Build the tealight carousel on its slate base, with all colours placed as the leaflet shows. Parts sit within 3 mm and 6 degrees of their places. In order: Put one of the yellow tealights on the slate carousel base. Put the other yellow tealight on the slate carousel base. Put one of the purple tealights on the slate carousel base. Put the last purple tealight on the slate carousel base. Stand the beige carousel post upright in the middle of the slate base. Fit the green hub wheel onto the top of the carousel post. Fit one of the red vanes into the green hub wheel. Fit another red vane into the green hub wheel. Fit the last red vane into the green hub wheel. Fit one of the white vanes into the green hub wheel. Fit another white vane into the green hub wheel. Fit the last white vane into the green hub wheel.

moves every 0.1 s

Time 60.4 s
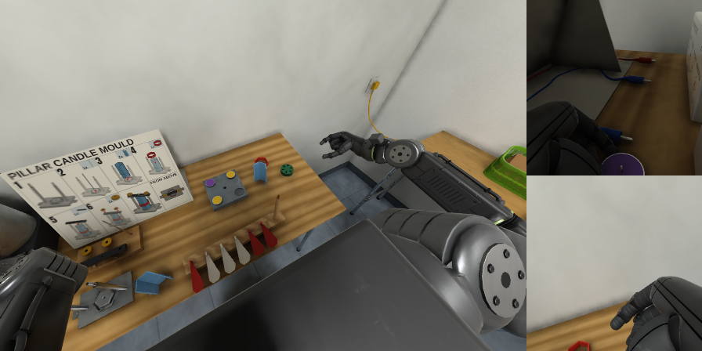C554 R546599348418558504504500600030t513510605i513568605m505537562r492534555l482533550e613578255 L301658255445579525541500591022t513485605i512437605m505463562r492466556l482467550e400588254 E473554

Lt501496499i501504499r500500499
Lt501492498i501509498m500500498r500500498l501500498
Lt501488498i501513498m500500497r500500497
hold
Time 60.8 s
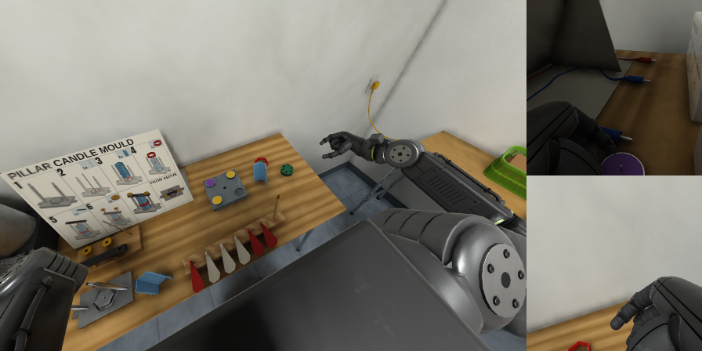C554 R546599348418558504504500600030t513510605i513568605m505537562r492534555l482533550e613578255 L301658255445579525541500591020t513484604i513438605m505463560r492466554l482467548e400588254 E473554

Lm500500497r500500498l501500498
Lt501488498r500500498
Lm500500497r500500498l500500498
Lr500500498l500500498
hold
Lm501500498r500500498l500500498
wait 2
L500497499t501490498i501510498m500499498r500499498l500499499
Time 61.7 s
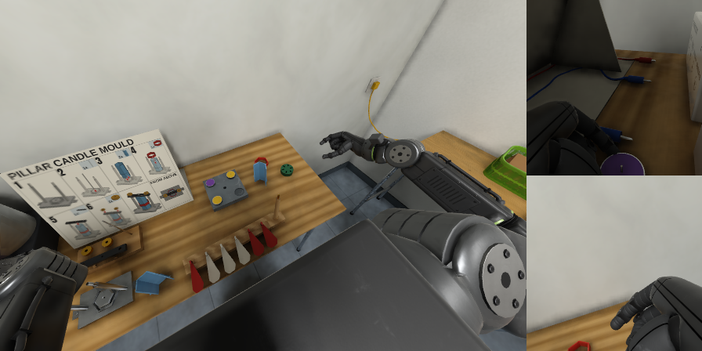C554 R546599348418558504504500600030t513510605i513568605m505537562r492534555l482533550e613578255 L301658255445579525541500591020t513484604i513438605m506463555r492467549l482467544e400588254 E473554

L500493499t501491498i501509498
L501483499t500492499i500508499
L503473501i500507499r500499499l500499500e505474523
L508460504t500493499e511462533
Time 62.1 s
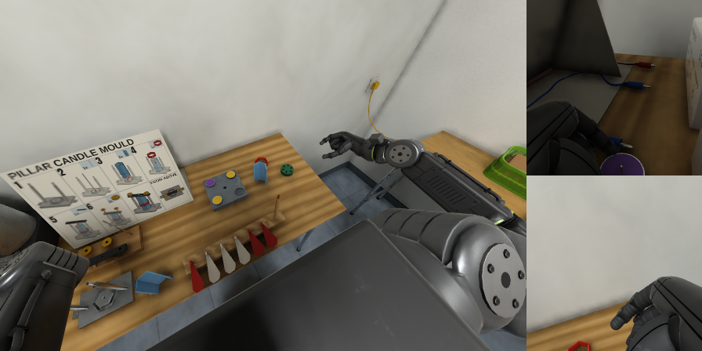C554 R546599348418558504504500600030t513510605i513568605m505537562r492534555l482533550e613578255 L301654255445579526541500591021t513484604i512438605m506462553r492466548l482466543e401585258 E473554

L514450508r499498500e515452539
L518444512i501507499m500500501e520448539
L518441515e520448534
L514439515r500500501e517448526
